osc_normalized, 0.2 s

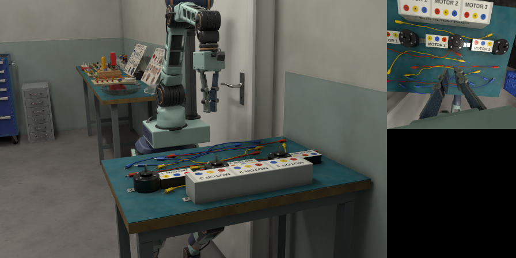R 529 5 1037, 8 -3 -100, 36 -93 5, 17. Base. Camera 1827 -480 1333, -92 30 -26, 32 95 -2

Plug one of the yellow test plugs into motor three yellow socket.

[0.079, -0.091, -0.076, -0.059, 0.068, 0.201, 0.75, 0.000, 0.000, 0.000]
